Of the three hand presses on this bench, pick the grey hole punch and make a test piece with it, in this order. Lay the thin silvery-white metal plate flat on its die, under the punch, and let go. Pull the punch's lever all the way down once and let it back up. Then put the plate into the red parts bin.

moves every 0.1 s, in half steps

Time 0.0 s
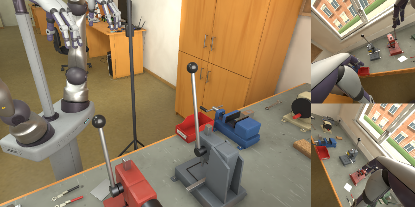C530 R429546418500600500586500448106t516488636i528615637m506616638r482616634 L445545483501600500414500551106t517512636i528385637m506384638r482384634

hold
Rm500498500
Rm500480500r501490502
Rm500458495r504459498
Rm500437476r506432479
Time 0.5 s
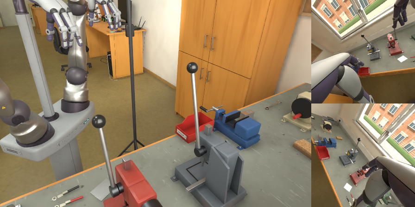C530 R429546418500600500586500448094t516488636i528615637m506583636r485586635 L445545483501600500414501551106t517512636i528385637m506384638r482384634

Rm500443461r505434459
Rm500467468r503462465
Rr501484476
Rm500497495r500495488
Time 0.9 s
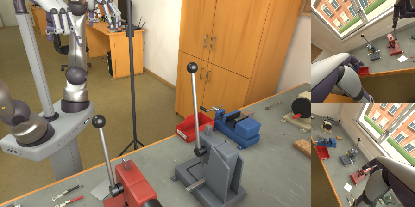C530 R429546418500600500586500448072t517488636i528615637m505537600r489532593 L445545483501600500414501551106t517512636i528385637m505384638r482384634

Rr500497493
Lm500501500
Lm500519500r501510502
Lm500542495r504541499
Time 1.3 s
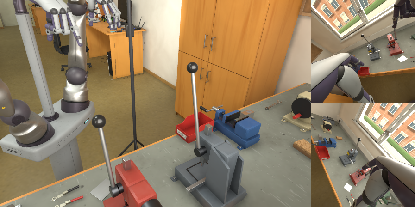C530 R429546418500600500586500448072t517488636i528615637m506536599r489531589 L445545483501600500414501551105t517512636i528385637m505397638r483391635

Lm500563476r506569479
Li500501500m500557461r505566459
Lm500534468
Lr501514481
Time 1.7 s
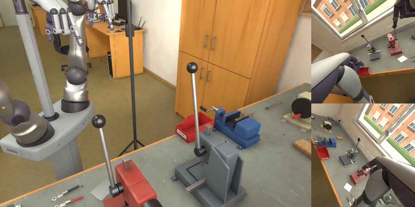C530 R429546418500600500586500448072t517488636i528615637m505536599r489531589 L445545483501600500414501551072t517512636i528386637m506462601r489465598

Lm500503495r500505490
Ri500499500 Li500501500r500503492
R504508499497494505500t500506501i499494501 Lt500494501i499509501
R509522495492486513500t500511501i499489501 Lt500489501i499514501
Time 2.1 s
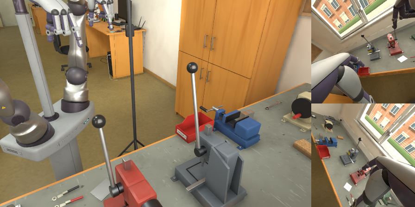C530 R430547418497600498587502451065t517492637i528610638m505536599r489530589 L445545483501600500414501551064t517508637i528392638m505464599r489469589

R516540492487476523500t500512501i499487501 Lt500487501i499514501
R522556490482466534500t500512500i499489500 Lt500488500i499510500
R527566487478460541500t500510498i499490497 Lt500496500i500504500
R527568487480458541500t500510492i499490490 Lt500496500i500502500
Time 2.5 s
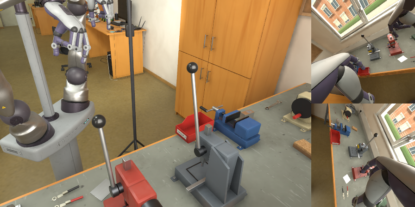C530 R433560415474595481594521473042t517507636i526595637m505536599r489530589 L445545483501600500414501551046t517497637i527404638m505464599r489469589

R529572486483454542500t501508497i500494499r500500499 Lt500495500i500504500m500500499r500500499
R527572487484452541500t501516498i499485502m500499496r500499496 Lt500485500i499514499m500502496r500501495
R526574485489452542500t500500497i500499496m500501500r500501500 Lt500499500i500501500m500501500r500500499
R523572486493452542500t500502498i500497498m500501500r500501500 Li501495500m500500501r500500501
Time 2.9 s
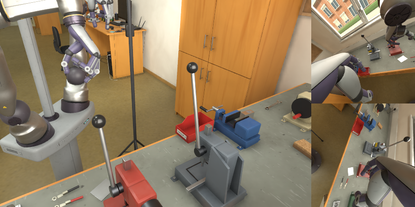C530 R438575411456581460587549503028t518517631i526586633m505536597r489531587 L445545483501600500414501551035t517489637i526410638m505465597r489469586

R525574485496450544500t500511501i499488496m500499497r500499497 Lm500499502
R523572486499450540500t499496498i500503496m500500501r500500501
R522574484503450541500t500499498i501502499m500499501r500500501
R522572484507452540500t501507496i500494498m500499497r500499497
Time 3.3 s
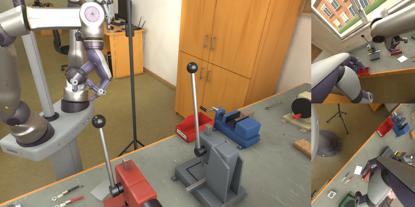C530 R443590407451566443561573532026t517518630i526584631m506536597r489531587 L445545483501600500414501551042t517493637i526405638m506464598r489469588

R524574483511450539500t500497500i500502500m500500501r500500501
R520572483515450537500t500502499i500497498m500499498r500499498
R520570483517450537500t500508497i499492496m500498495r500499495
R521570482520450535500t501512497i499489496m500498495r500499495
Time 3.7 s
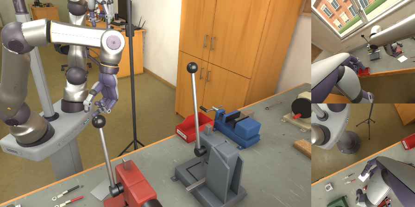C530 R448606403457560432521580557012t517526628i525575627m505534593r489529582 L445545483501600500414501551042t517493637i526405638m506464598r489469588

R520568483524452534500t501505499i500496499m500498495r500499495
R519568481527452531500t499485502i501515502m500503507r500502507
R521570480531452530500t498489498i501508493
R520568478535454528500t499496489i501507489
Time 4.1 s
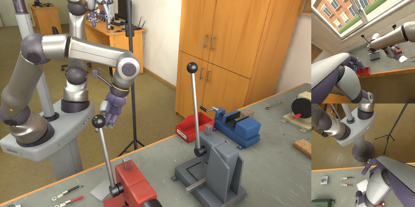C530 R453621399467566432479565573024t517519627i526582623m506536598r489531587 L445545483501600500414501551042t517493637i526405638m505464598r489469588

R520566478537456528500t500495496i501506499
R520566478540456524500t502492503i501508508
R521570476544456523500t500494505
R521568474545458521500t498498502
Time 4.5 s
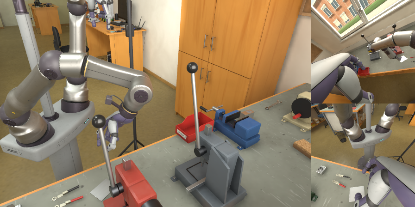C530 R457636394474580446446534577034t517513626i526590628m505537599r489531588 L445545483501600500414501551042t517493637i526405638m505464598r489469588

R519574475544462519500t499499501
R514584474541466516500
R507588477531474511500
R499580479516486505500
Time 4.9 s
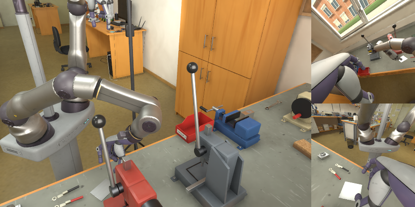C530 R460654390475589463427508568035t517512627i526590629m505537599r489531588 L445545483501600500414501551042t517493637i526405638m505464598r489469588

R495566485507494502500
R494546489
R498526494500498500500
R499510498
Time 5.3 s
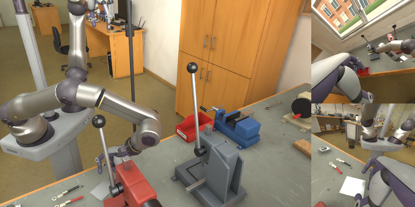C530 R459663388475590464426506567035t517512627i526590629m506537599r489531588 L445545483501600500414501551042t517493637i526405638m506464598r489469588

hold
hold
R500502500
R496512495
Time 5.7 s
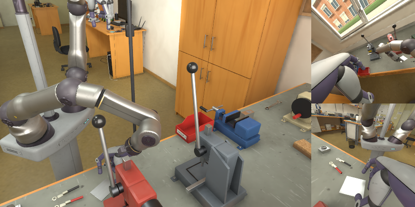C530 R459663388475590464426506567035t517512627i526590629m505537599r489531588 L445545483501600500414501551042t517493637i526405638m505464598r489469588

R490524491
R490528489500498500500
R492528490
R494526494
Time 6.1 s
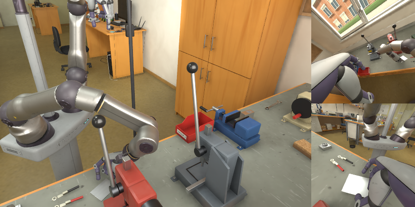C530 R457669385475590464425506566035t517512627i526590629m506537599r489531588 L445545483501600500414501551042t517493637i526405638m505464598r489469588

R497522497
R499512498
hold
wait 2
R500502500
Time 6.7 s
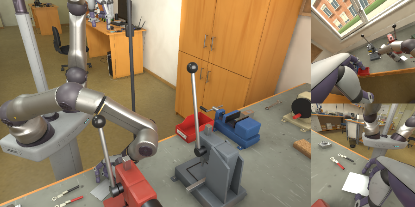C530 R457671385475590464425506566035t517512627i526590629m505537599r489531588 L445545483501600500414501551042t517493637i526405638m506464598r489469588

R500506500
R500508500
R500510500
hold
R500510500
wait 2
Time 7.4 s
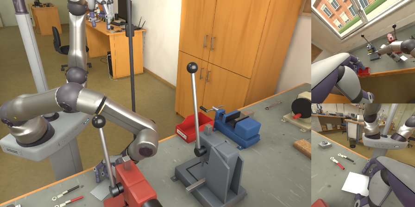C530 R456672385475590464425506566035t517512627i526590628m506537599r489531588 L445545483501600500414501551042t517493637i526405638m505464598r489469588

R499512498t500506491i500495490
R499516498
R497514499t500506492i500495490
R497506499t500505496i500496494
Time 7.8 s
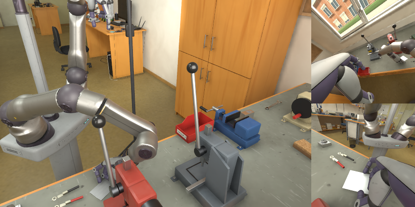C530 R456674385475590464425506566026t517519618i526584617m505537599r489531588 L445545483501600500414501551042t517493637i526405638m505464598r489469588

Rt500503500i500497500m500499499r500499499
Rt500506499i499492498m500498495r500498495
Rt500509498i499488496
Rm500498495r500499495
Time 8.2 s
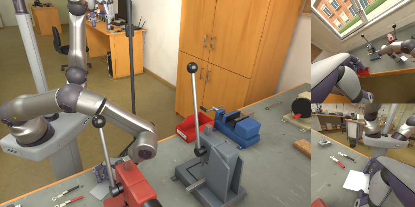C530 R456674385475590464425506566024t517519618i526584617m505535594r489529584 L445545483501600500414501551042t517493637i526405638m505464598r489469588

Rm500498495r500499495
Rm500498495r500499495
Rm500498495r500499495
Rm500499495r500499495
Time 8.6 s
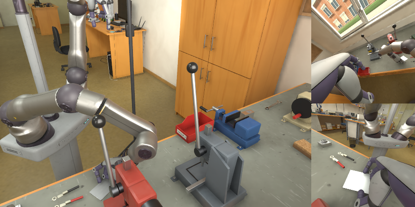C530 R456674385475590464425506566023t517519618i526584617m505532588r489528577 L445545483501600500414501551042t517493637i526405638m506464598r489469588

R500498500m500499495r500499495
R500480500m500499495r500500495
R500456500m500499495r500500496
R503440503497504499500
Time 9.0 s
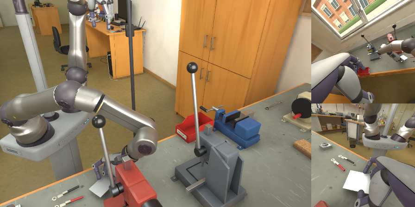C530 R456668385476590464426507566022t517519618i526584617m506531581r489527572 L445545483501600500414501551042t517493637i526405638m505464598r489469588

R506438506493510498500m500501497r500500498
R513450514485522499500
R522470522478532497500
R526488527475538496500
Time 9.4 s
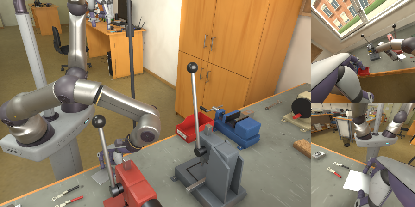C530 R460658388470586457439517577023t517519618i526584617m506532579r489528570 L445545483501600500414501551042t517493637i526405638m505464598r489469588

R526494527475540496500
R525498525477540493500
R525498525478542493500
R525498525478544491500
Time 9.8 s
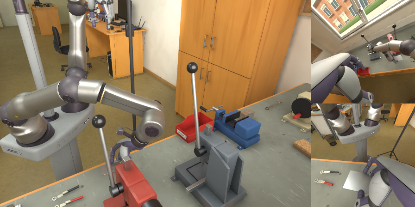C530 R465658394460579454467534588023t517519618i526584617m506532579r489528570 L446545483501600500414501551042t517493637i526405638m505464598r489469588

R525498523480542490500
R526496521481542487500
R525496519481542487500
R525496517483544487500
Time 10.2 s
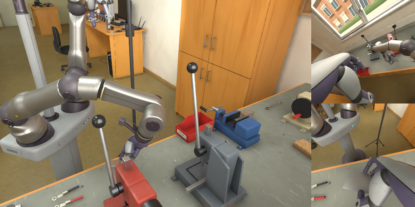C530 R470657398452576456499549587023t517519618i526584617m506532579r489528570 L445545483501600500414501551042t517493637i526405638m506464598r489469588

R523496518485542486500
R522496516485542486500
R524496515487544486500
R523498513488544483500
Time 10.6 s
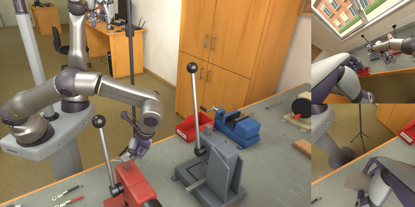C530 R475656402447577464531557576023t517519618i526584617m505532579r489528570 L446545483501600500414501551042t517493637i526405638m506464598r489469588

R522496514488542483500
R522496514488542483500
R523496511488544483500
R522496509490544482500
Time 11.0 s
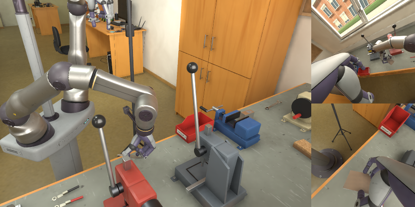C530 R480656405446580475560558556023t517519618i526584617m505532579r489528570 L446545483501600500414500551042t517493637i526405638m505464598r489469588

R522496509492544482500
R523496511491544480500
R521496512491544480500
R522496509491544480500
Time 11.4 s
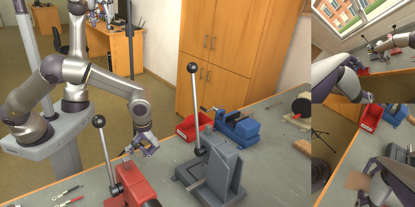C530 R485655408452586486582550528023t517519618i526584617m506532579r489528570 L445545483501600500414500551042t517493637i526405638m506464598r489469588

R522496507494542481500
R522498509494542481500
R524496509493544479500t502510497m500500499
R524498509495542479500
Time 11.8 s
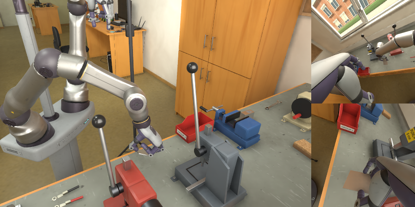C530 R490655410462592496592538497023t518519618i526585617m506532579r489528570 L445545483501600500414500551042t517493637i526405638m505464598r489469588

R525498506495542479500
R525500506497544478500
R528498507499544477500
R530498507500544477500
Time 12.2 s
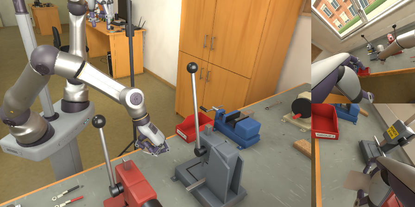C530 R497655412477597504591523466023t518519618i526585617m505532578r489528570 L445545483501600500414500551042t517493637i526405638m505464598r489469588

R532500508500542477500
R532500506502542476500
R534500507506542475500
R540502505508542474500
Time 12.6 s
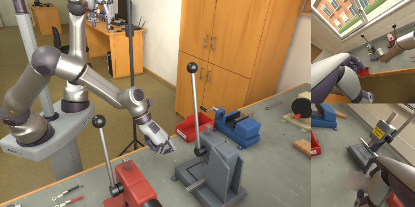C530 R505655414497599511579509440023t518519618i526585617m506532578r489528570 L445545483501600500414501551042t517493637i526405638m506464598r489469588

R542502505510540473500
R543504502512540473500
R545502502514538474500
R549504502517538475500
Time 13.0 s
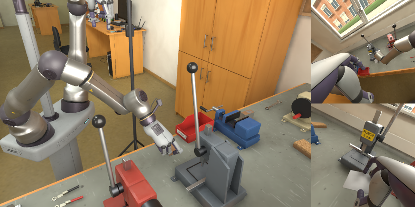C530 R516656415520596517559502420023t518519618i526585617m506532578r489528570 L445545483501600500414501551042t517493637i526405638m506464598r489469588

R549504500519534476500
R550510491519530481500
R547514482516524484500
R535516478508514491500
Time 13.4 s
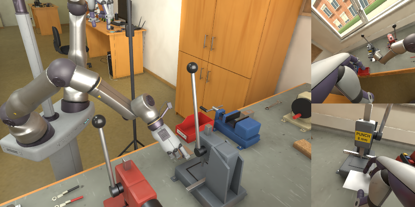C530 R526658413536590523542506410023t518519618i526585617m506532578r489528570 L445545483501600500414501551042t517493637i526405638m506464598r489469588

R521514476
R512508485t499510497
R503502495501500497500
R500498500
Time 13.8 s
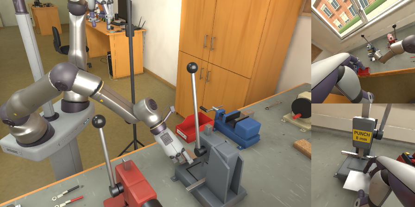C530 R528659410537590523541507409023t517519618i526585617m505532578r489528570 L445545483501600500414501551042t517493637i526405638m506464598r489469588

hold
R504498499
R513498489
R527500480
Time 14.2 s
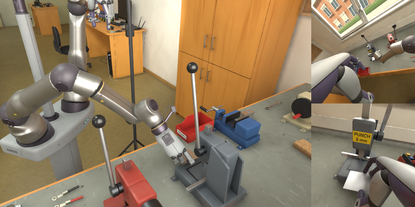C530 R530659409537590524542506409023t517519618i526585617m506532578r489528570 L445545483501600500414501551042t517493637i526405638m506464598r489469588

R533500472
R535500471
R531500473
R526504476
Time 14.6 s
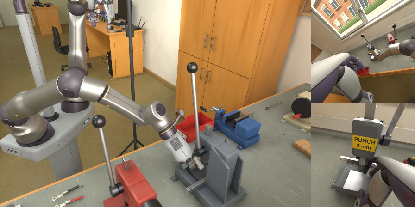C530 R537659403537590524542507409023t517519618i526585617m506532578r489528570 L445545483501600500414501551042t517493637i526405638m506464598r489469588

R515510482
R509514490
hold
R502502499
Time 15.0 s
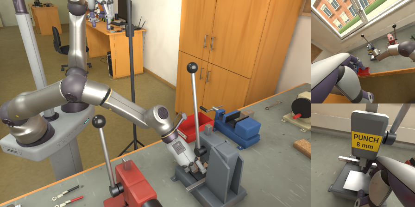C530 R539661401537590524542506409023t517519618i526585617m506532578r489528570 L445545483501600500414501551042t517493637i526405638m505464598r489469588

hold
hold
R500494500t501507498i499492497
R500488500t500502499i500497499
R500482500t500499500i500501501
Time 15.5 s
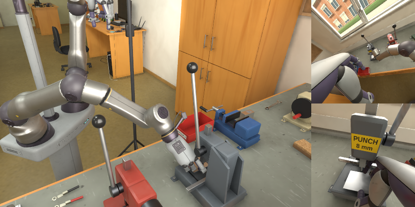C530 R539660401538590523541506409023t517519618i526585617m505532578r489528570 L445545483501600500414501551042t517493637i526405638m505464598r489469588

R498482501t500498501i500502503
R487482505t500497503i500503506
R470482510t500494509i500502509m500501509r500501508
R453480516i500503508m500502510r500501510
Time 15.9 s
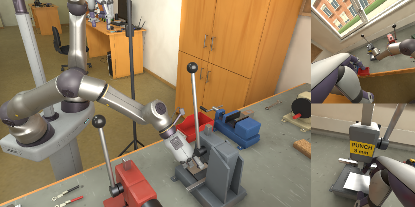C530 R536656402538590523541506409028t517515622i526588624m505532580r489528572 L445545483501600500414500551042t517493637i526405638m506464598r489469588

R439478519501502502500m500502510r500501510
R429464509501508502500m500503510r500502510
R428448499500514500500m500502509
R429438490500516500500m500502507r500502505
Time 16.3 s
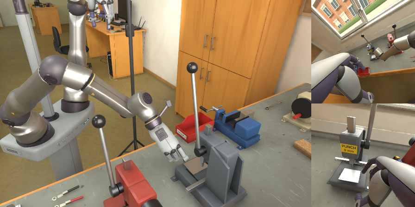C530 R522648404539590521536506407034t517513627i526590629m505535595r489530586 L445545483500600500414500551042t517493637i526405638m506464598r489469588

R432436487501516502500
R432434487501516502500
R437438488501516502500r500500501
R441444488501516502500
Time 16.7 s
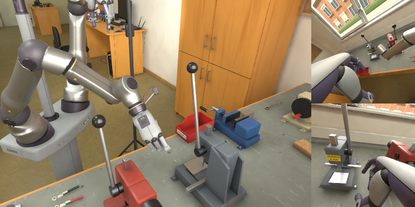C530 R508634401542589516525506403034t517512627i526590629m506536598r489531588 L445545483500600500414500551042t517493637i526405638m506464598r489469588

R452456489501514502500
R466468493501510502500
R477476495501506502500
R489488498
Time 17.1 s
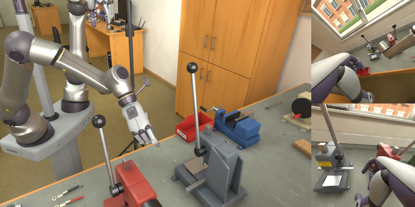C530 R499627399543590513517506402034t517512627i526590629m506536598r489531588 L445545483501600500414500551042t517493637i526405638m506464598r489469588

R496498499
hold
hold
hold
L503500495
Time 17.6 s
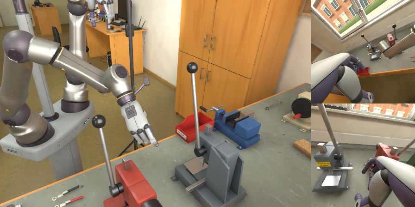C530 R499626399542590513517507402034t517512627i526590629m505536598r489531588 L446545483501600500414501551042t517493637i526405638m506464598r489469588

L512502485497500499500
L524506471495498497500
L536512456492498496500
L549516439488498496500
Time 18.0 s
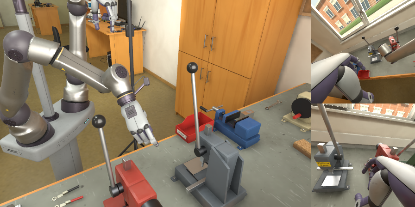C530 R499626399542590513517506402034t517512627i526590629m506536598r489531588 L452547476502600496414504550042t517493637i526405638m506464598r489469588

L560520427485498494500
L575528415484498495500
L586536412483498493500
L600544409480498492500
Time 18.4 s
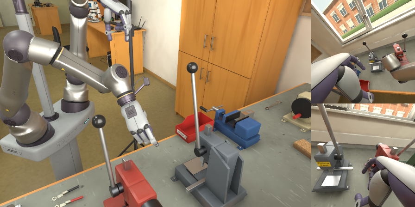C530 R499626399542590513517506402034t517512627i526590629m505536598r489531588 L469553457506599485413513548042t517493637i526405638m505464598r489469588

L610554406477498493500
L621564408475498494500
L625574415474500492500
L630586424472500493500
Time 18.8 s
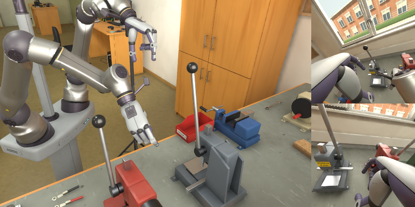C530 R499626399542590513517506402034t517512627i526590629m505536598r489531588 L495568437510594468414525545042t517493637i526405638m506464598r489469588

L634598433471502495500
L628604448470502498500
L622606463470502498500
L616612475470502498500
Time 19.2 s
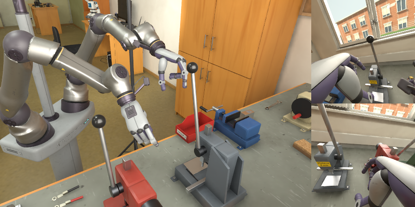C530 R499626399542590513517506402034t517512627i526590629m506536598r489531588 L521590426510586449415534541042t517493637i526405638m505464598r489469588

L609614491468502500500
L598614503468502500500
L587610515469502502500
L575604523469502502500
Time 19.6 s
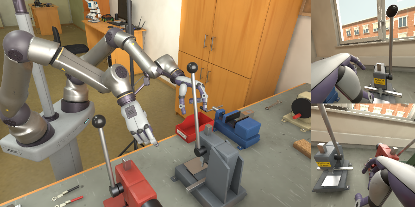C530 R499626399542590513517506402034t517512627i526590629m506536598r489531588 L541614426508572432415541534042t517493637i526405638m506464598r489469588

L561594530472502503500
L547584533473500503500
L537578534475500502500
L525562531480500503500
